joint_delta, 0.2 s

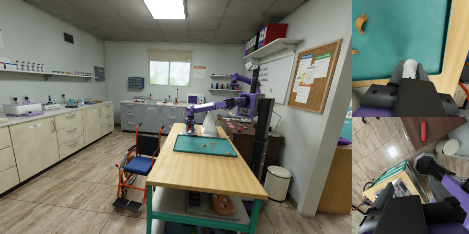R joints 156 52 64 112 90 128 -100, 360 -200 460, 0 0 -100, -94 -35 0, 94. L joints 86 98 77 76 -59 -88 114, 341 689 92, 0 0 -100, 93 36 0, 36. Torso joints 821. Base. Camera -486 1751 523, 68 -70 -22, -71 -70 5

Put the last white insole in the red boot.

L514400508467508477498465 B500500500
